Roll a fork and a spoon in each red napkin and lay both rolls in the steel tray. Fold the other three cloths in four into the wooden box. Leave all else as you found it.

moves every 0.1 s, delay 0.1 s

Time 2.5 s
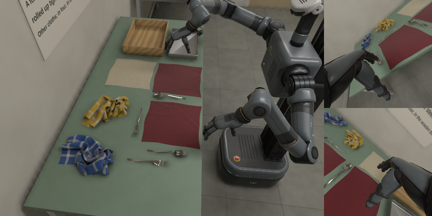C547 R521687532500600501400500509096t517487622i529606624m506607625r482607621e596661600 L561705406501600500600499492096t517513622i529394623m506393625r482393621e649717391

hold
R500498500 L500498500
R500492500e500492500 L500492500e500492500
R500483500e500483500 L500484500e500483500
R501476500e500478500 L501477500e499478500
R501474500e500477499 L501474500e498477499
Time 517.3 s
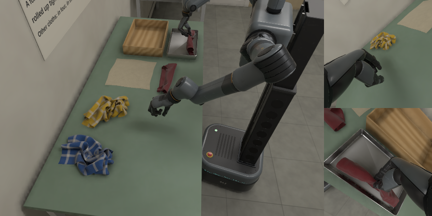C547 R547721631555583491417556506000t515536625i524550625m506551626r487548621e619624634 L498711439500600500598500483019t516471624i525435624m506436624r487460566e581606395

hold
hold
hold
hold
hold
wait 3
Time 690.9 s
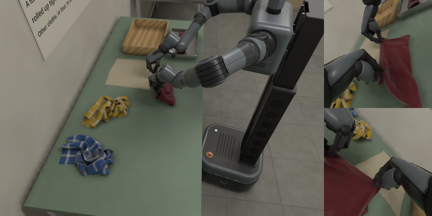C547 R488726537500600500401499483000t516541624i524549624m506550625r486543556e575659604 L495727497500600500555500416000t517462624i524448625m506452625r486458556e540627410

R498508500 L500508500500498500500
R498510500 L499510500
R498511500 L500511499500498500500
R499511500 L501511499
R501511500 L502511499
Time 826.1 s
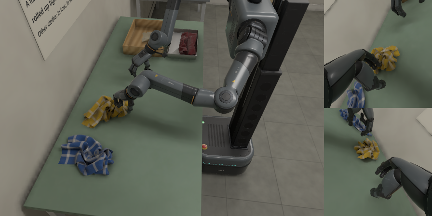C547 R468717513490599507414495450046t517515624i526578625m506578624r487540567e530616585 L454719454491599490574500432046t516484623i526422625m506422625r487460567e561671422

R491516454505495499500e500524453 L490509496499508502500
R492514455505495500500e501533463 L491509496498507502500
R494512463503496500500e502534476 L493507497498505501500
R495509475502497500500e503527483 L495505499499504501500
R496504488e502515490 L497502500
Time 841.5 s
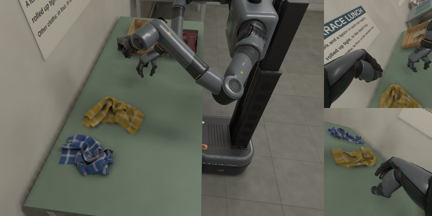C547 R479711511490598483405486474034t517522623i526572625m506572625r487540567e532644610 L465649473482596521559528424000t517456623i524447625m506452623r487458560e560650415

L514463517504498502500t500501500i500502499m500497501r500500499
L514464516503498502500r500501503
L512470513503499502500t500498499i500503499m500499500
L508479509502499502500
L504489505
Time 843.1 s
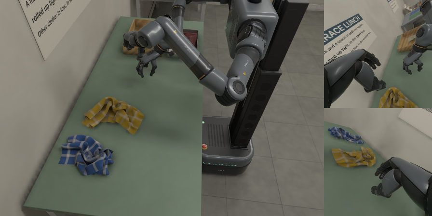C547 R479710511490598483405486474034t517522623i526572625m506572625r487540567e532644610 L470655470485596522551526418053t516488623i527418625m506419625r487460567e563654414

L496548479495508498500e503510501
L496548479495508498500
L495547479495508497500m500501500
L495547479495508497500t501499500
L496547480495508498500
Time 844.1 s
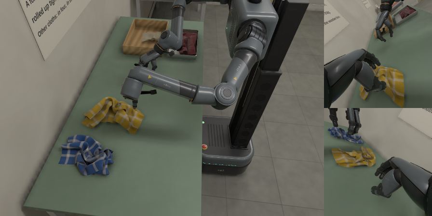C547 R479711511490598483405486474034t517522623i526572625m506572625r487540567e532644610 L466706448498600509524509403052t517488623i527418625m506419625r487460567e558665421

L497533490498505500500
L497532490499505500500
L496532491499505500500
L497531492499505500500
L498528494499504500500
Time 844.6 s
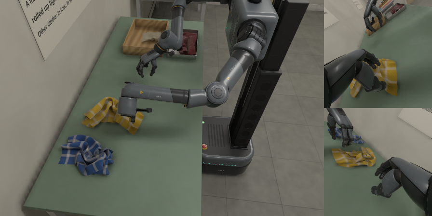C547 R479711511490598483405486474034t517522623i526572625m506572625r487540567e532644610 L465724443499600508514508401052t517488623i527418625m506419625r487460567e551669428

L498523496499502500500
L499519498
L500515500
L500510500
L500505500
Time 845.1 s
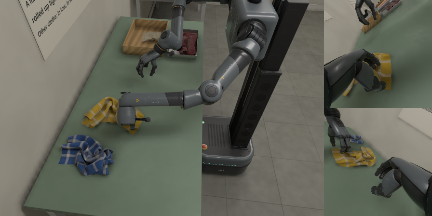C547 R479711511490598483405486474034t517522623i526572625m506572625r487540567e532644610 L464733442499600507512507401052t517488623i527418625m506419625r487460567e548671432

hold
hold
L502501500499504500500
L503503500499508500500
L503504500499512500500
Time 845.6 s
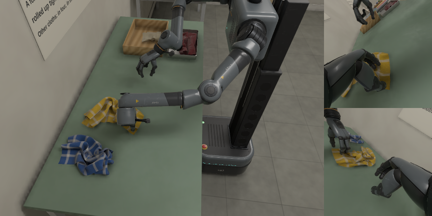C547 R479710511490598483405486474034t517522623i526572625m506572625r487540567e532644610 L465734442499600506507506400052t517488623i527418625m506419625r487460567e547670433

L504506500498514500500
L504508501497513500500
L503508501496509500500
L501506500496505500500
L501505500498503500500
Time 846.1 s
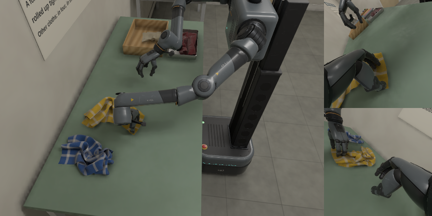C547 R479711511490598483405486474034t517522623i526572625m506572625r487540567e532644610 L466738442500600501487501401052t517488623i527418625m506419625r487460567e542669438

L501503500499501500500
L501503500499500500500i500501499
hold
Lm500499500
Lt500497500i500503500m500503500
L500502500t500495500i500505500m500505500
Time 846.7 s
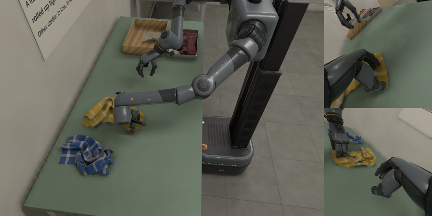C547 R479710511490598483405486474034t517522623i526572625m506572625r487540567e532644610 L466738442500600501486501401051t517487623i527420624m506420624r487460567e541669438

L501502502
L501502503t500495500i500505500m500505500
L501502502i500504500m500505500
L501502502t500496500i500504500m500505500
L501502502i500504500m500505500
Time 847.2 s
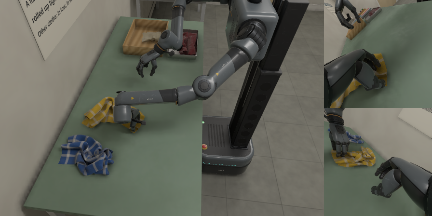C547 R479710511490598483405486474034t517522623i526572625m506572625r487540567e532644610 L467738443500600500486500401037t517481623i526426624m506429624r487460567e542670438

L500502502t500496500i500504500m500504500
L500502502m500504500
L501502503t500496500i500503500m500504500
L501502503t500496500i500503500m500504500
L500502503t500496500i500503500m500504500
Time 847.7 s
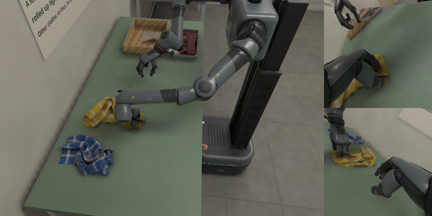C547 R479710511490598483405486474034t517522623i526572625m506572625r487540567e532644610 L467738445500600500486500401026t517476623i525432624m506435624r487460567e543670437

L501502503t500496500m500504500
L501502503t500496500i500503500m500504500
L501502503t500496500i500502501m500504500e501499497
L501502503t500495500i500502501m500504500
L501502503t500495500i500503500m500504500
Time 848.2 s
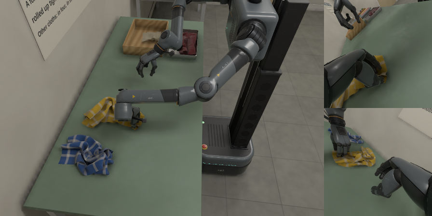C547 R479710511490598483405486474034t517522623i526572625m506572625r487540567e532644610 L467738446500600500486500401017t517472623i525437624m506441624r487460567e544670436

L501502503t500495500i500504500m500504500
L501502503t500495500m500504500
Lt500495500i500503501m500504501
L500502502t500495500i500503501m500504501
Lt500494500i500504500m500505500
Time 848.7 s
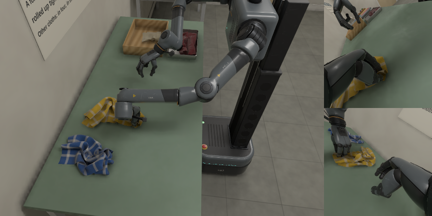C547 R479710511490598483405486474034t517522623i526572625m506572625r487540567e532644610 L467738448500600500486500401002t516465624i524444625m506448625r487460567e545671436

Lt500494500i500505500m500505500
Lt501493499i499505500
Lt501497499i499506499m500501499
Lt501493498i500503499m500504498
Lt501487497i500505498m500506497r500500498
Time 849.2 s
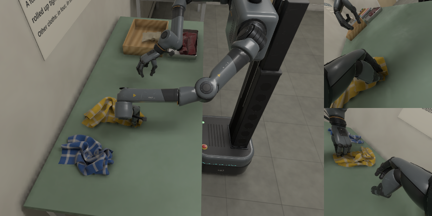C547 R479710511490598483405486474034t517522623i526572625m506572625r487540567e532644610 L467738448500600500486500401000t516465625i524447625m506450625r487460567e545671436

Lt502482495i499507497m500508496r500500497
L500498499t502479493i499510496m500510495r500500497
L500493498t502479492r500500497
L500485496r500500497
L501479495r500500497
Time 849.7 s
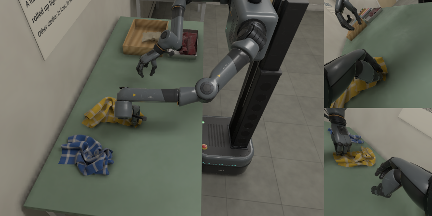C547 R479711511490598483405486474034t517522623i526572625m506572625r487540567e532644610 L467735447500600500486500401000t516463625i524447625m506449626r487460562e545670434

R501499500499500500500 L503478492500497500500r500500497
L505480488500494500500r500500497
R500500500 L506482485500493500500
L506484484500493500500r500499498
L506484483501492500500
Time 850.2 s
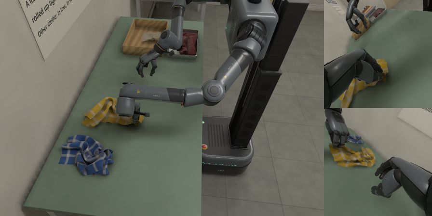C547 R479710510490598483405486474034t517522623i526572625m506572625r487540567e532644610 L470724441500600500496500400000t516463625i524448625m506449626r487459558e551668427

L506484483501492500500r500499499
L507484483500493500500r500499499
L507484484500493500500r500499499
L507484483500492500500r500499499
L506485483500492499500
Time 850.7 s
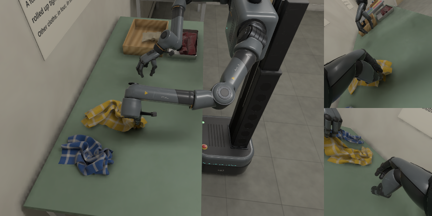C547 R479710511490598483405486474034t517522623i526572625m506572625r487540567e532644610 L473717432499600500509500400000t516463625i524448625m506449626r486458557e557665421

L505488487500494499500
L503491491500496500500
L502495495
L501498498500499500500
L500500500
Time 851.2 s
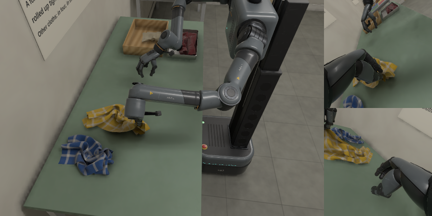C547 R479710511490598483405486474034t517522623i526572625m506572625r487540567e532644610 L475712427500600500517500401000t516463625i524448625m506449626r486457556e562663418

hold
hold
L500494503
L500487506501499500500e503494497
L501479509502497500500e505491494
L501474512502497501500
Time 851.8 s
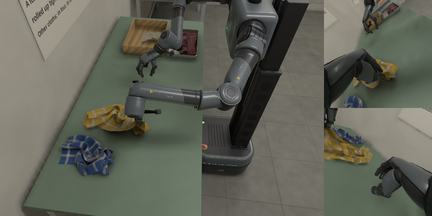C547 R479710510490598483405486474034t517522623i526572625m506572625r487540567e532644610 L474709428500600501518501402000t516463625i524448625m506449626r486457556e562662417

L501471513502497501500
L501471512502497500500
L500471512502497500500
L500471513502497500500
L500471513502496501500
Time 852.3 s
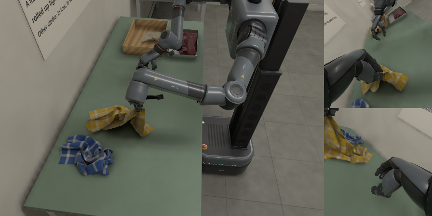C547 R479710511490598483405486474034t517522623i526572625m506572625r487540567e532644610 L475693435499600504525504403000t516463625i524448625m506449626r486457556e565657414

L501473512502497501500
L501477510502498500500
L500483507501498500500
L500491504
hold
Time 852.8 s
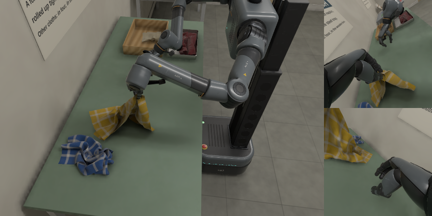C547 R479710511490598483405486474034t517522623i526572625m506572625r487540567e532644610 L475681440498600506529507405000t516463625i524448625m506449626r486457556e565654413

hold
hold
hold
R501500502499500499500 L501495505501499500500
R502499505498501499500 L502488512501498500500
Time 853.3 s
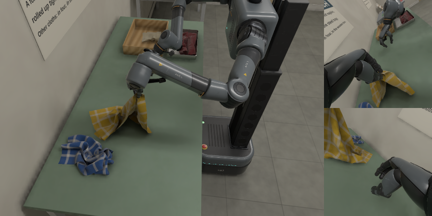C547 R479710511490598483405486474034t517522623i526572625m506572625r487540567e532644610 L475680441498600507529507405000t516463625i524448625m506449626r486457556e565654413

R504498507497501499500 L504481519501497501500
R505497509496501499500 L505476524502497501500
R505496509496501498500 L505474525503497501500
R505497509495500498500 L505474525503496501500e502490497
R505498508495500498500 L505474525502496501500e502489497
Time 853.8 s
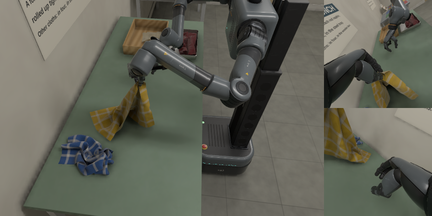C547 R481709514492597477404487476034t517522623i526572625m506572625r487540567e534645616 L476670451496599510534510407000t516463625i524448625m506449626r486457556e566652412

R504497509496501498500 L506474525502496501500
R505497509496501498500 L505474526503497501500
R505497509495501498500 L505475525503497501500
R505497509495501498500e507497513 L505475525502496501500
R505497509495501498500e507498512 L505474525502496501500
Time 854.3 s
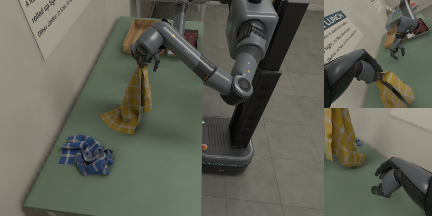C547 R484708518496595469403488479034t517522623i526572625m506572625r487540567e538646623 L479656465494599513540515410000t516463625i524448625m506449626r486457556e566648412

R505498509496501498500 L505474525503496501500
R505498509496501498500 L505474525503496501500
R505497509495501498500 L505475525502497501500
R504497509495501498500 L505475525502497501500
R504498507496500499500 L504479521502497501500
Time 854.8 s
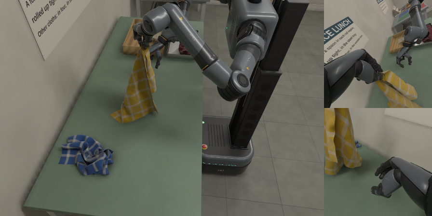C547 R487706523498592461402490482034t517522623i526572625m506572625r487540567e542646630 L481642478491598516546519413000t516463625i524448625m506449626r486457556e563643413

R503499505498500499500 L503485514502498501500
R501500503499500499500 L502493506m500511494
hold
L500500500
hold
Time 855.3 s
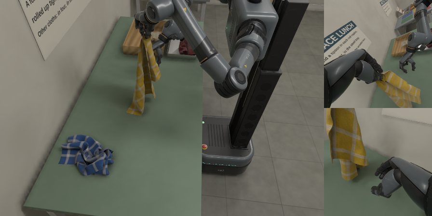C547 R488706525500590457402491482034t517522623i526572625m506572625r487540567e545646633 L482636485489598518549521415000t516463625i524448625m506449626r486457556e560641414

hold
hold
hold
hold
hold
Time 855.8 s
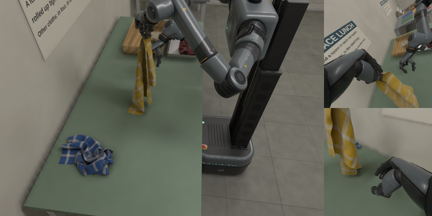C547 R488706525500590457402491482034t517522623i526572625m506572625r487540567e545646633 L482636485489598518549521415000t516463625i524448625m506449626r486457556e560641414

hold
hold
hold
hold
hold
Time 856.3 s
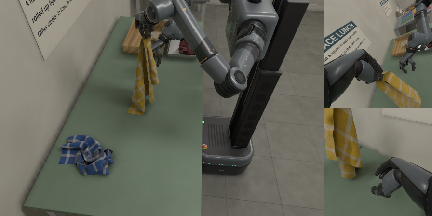C547 R488706525500590457402491482034t517522623i526572625m506572625r487540567e544646633 L482636485489598518549521415000t516463625i524448625m506449626r486457556e560641414

hold
hold
hold
hold
hold
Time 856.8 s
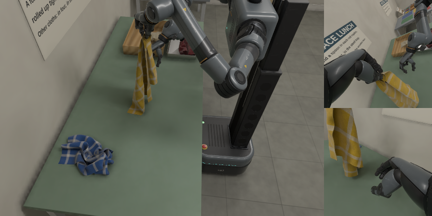C547 R488706525500590457402491482034t517522623i526572625m506572625r487540567e544646633 L482636485489598518549521415000t516463625i524448625m506449626r486457556e560641414

hold
hold
hold
hold
hold
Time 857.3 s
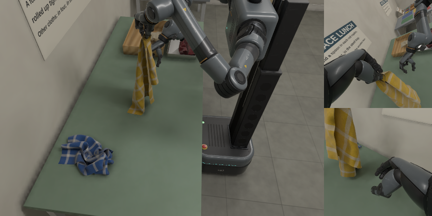C547 R488706525500590457402491482034t517522623i526572625m506572625r487540567e544646633 L482636485489598518549521415000t516463625i524448625m506449626r486457556e560641414

hold
hold
hold
hold
hold
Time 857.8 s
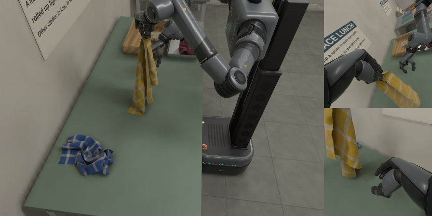C547 R488706525500590457402491482034t517522623i526572625m506572625r487540567e544646633 L482636485489598518549521415000t516463625i524448625m506449626r486457556e560641414

hold
hold
hold
hold
hold
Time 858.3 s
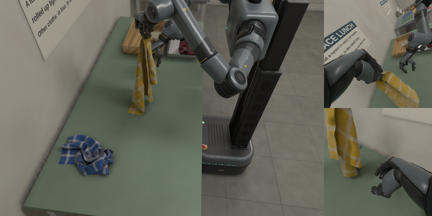C547 R488706525500590457402491482034t517522623i526572625m506572625r487540567e544646633 L482636485489598518549521415000t516463625i524448625m506449626r486457556e560641414

hold
hold
hold
hold
hold
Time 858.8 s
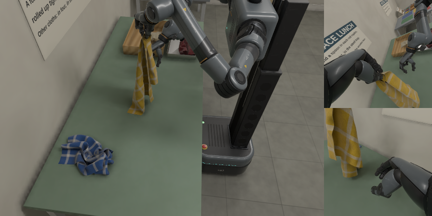C547 R488706525500590457402491482034t517522623i526572625m506572625r487540567e544646633 L482636485489598518549521415000t516463625i524448625m506449626r486457556e560641414

hold
hold
hold
hold
hold
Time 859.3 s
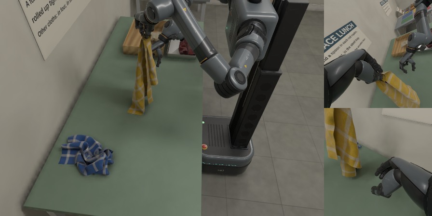C547 R488706525500590457402491482034t517522623i526572625m506572625r487540567e544646633 L482636485489598518549521415000t516463625i524448625m506449626r486457556e560641414

hold
hold
R502498496497502500500
R504496492494505500500
R506495489490507499500
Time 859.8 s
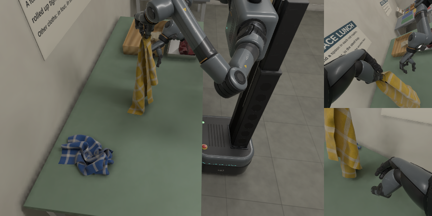C547 R489705523498588453401491486034t517522623i526572625m506572625r487540567e545648633 L482636485489598518549521415000t516463625i524448625m506449626r486457556e560641414

R506493486487509499500
R507493484486510499500
R508493483486510499500e506527495
R507494483486510499500e506527493
R507493483486509500500e507529491
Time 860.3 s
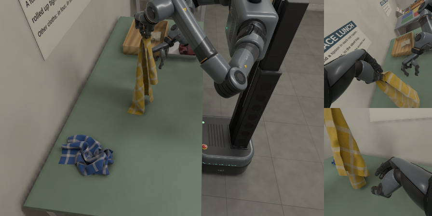C547 R492701514490574434400492506034t517522623i526572625m506572625r487540567e548662631 L482636485489598518549521415000t516463625i524448625m506449626r486457556e560641414

R508493483485509500500e509530489
R508494483485510499500
R507494483486510499500
R507495483486510499500
R505495482487509500500
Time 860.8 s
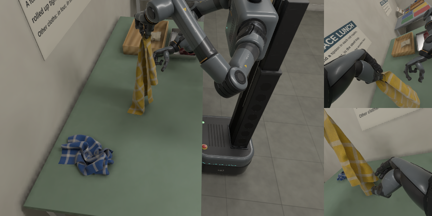C547 R496696504478555419403498525034t517522623i526572625m506572625r487540567e553679623 L482636485489598518549521415000t516463625i524448625m506449626r486457556e560641414

R504497481489509501500e506525476
R502499480491509503500
R500501480492508503500e510525471
R500501483493507502500e513523473
R500501488495505502500e512517480
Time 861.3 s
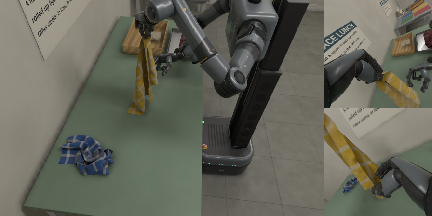C547 R496695495465541416408500539034t517522623i526572625m506572625r487540567e557689612 L482636485489598518549521415000t516463625i524448625m506449626r486457556e560641414

R500501494e507509489
Re503503496
R500500501500501500500
hold
hold
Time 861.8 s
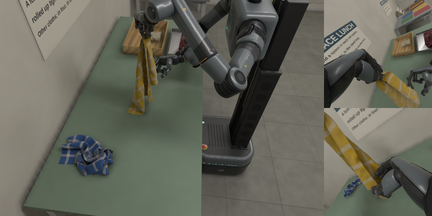C547 R496696493461538416409500542034t517522623i526572625m506572625r487540567e560694606 L482636485489598518549521415000t516463625i524448625m506449626r486457556e560641414

hold
hold
hold
hold
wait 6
R501500498
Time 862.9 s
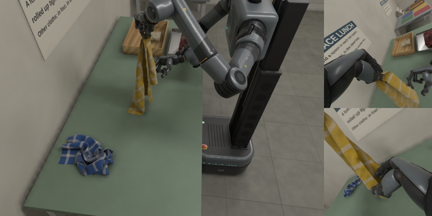C547 R496695492461538416409500542034t517522623i526572625m506572625r487540567e560694606 L482636485489598518549521415000t516463625i524448625m506449626r486457556e560641414

R501500496e504505494
R501500493e507508491
R501501492e507507489
R502501491e504505490
R502501491
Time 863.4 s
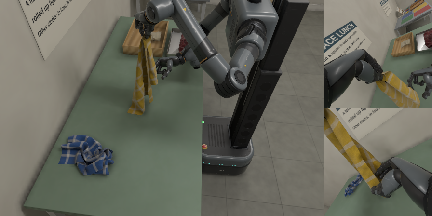C547 R496696489461538416409500542034t517522623i526572625m506572625r487540567e563697601 L482636485489598518549521415000t516463625i524448625m506449626r486457556e560641414

R501501491
R501501491
R501501493
R501500495
hold
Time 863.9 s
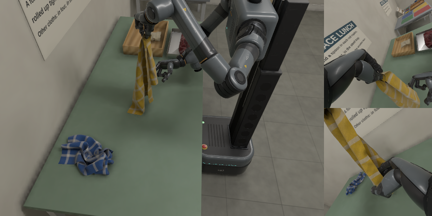C547 R497696485461538416409500542034t517522623i526572625m506572625r487540567e562698597 L482636485489598518549521415000t516463625i524448625m506449626r486457556e560641414

hold
hold
R500499501500497500500t500504500i499494500m500496500
R499499502500495500500t500505500i499493500m500495500
R498499503500495500500t500505500i499493499m500495500
R498499503500494500500t500504500i499493499m500495500
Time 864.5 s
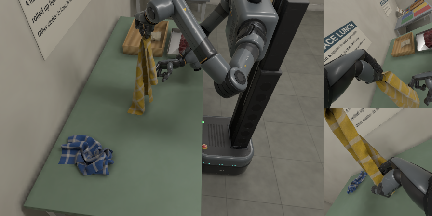C547 R497696485464538415408500539027t517525623i525568625m506569625r487540567e562697599 L482636485489598518549521415000t516463625i524448625m506449626r486457556e560641414

R497499502500494500500t500503500i499494500m500495500e494493511
R497499502500495500500t500503500m500495500
R498499502500495500500t500504500i500495500m500495500
R498499502500494500500t500504500i499494500m500495500
R498499502500494500500t500504500i499494500m500495500
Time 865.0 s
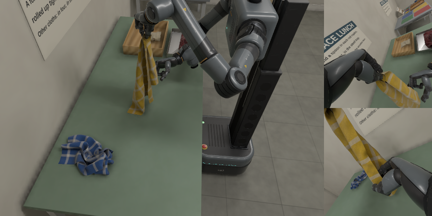C547 R496696486473538411404500529013t517530623i525559625m506561625r487540567e559694604 L482636485489598518549521415000t516463625i524448625m506449626r486457556e560641414

R497499502500495500500t500504500i499494500m500495500
R497499501t500504500i499494499m500494500
R497500501500499500500t500505500i499494499m500494500
Rt500505500m500494500
R499500500t500505500m500495500
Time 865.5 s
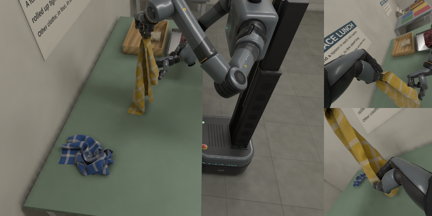C547 R494696486479538410403500522000t517536624i524551625m506552625r487540567e558692607 L482636485489598518549521415000t516463625i524448625m506449626r486457556e560641414

Rt500507500
Rt500504499i500498499m500498499
Rt501512496i499493497m500494496r500500499
Rt502519493i499489496m500490495r500500497
Rt503523491i499487495m500488494
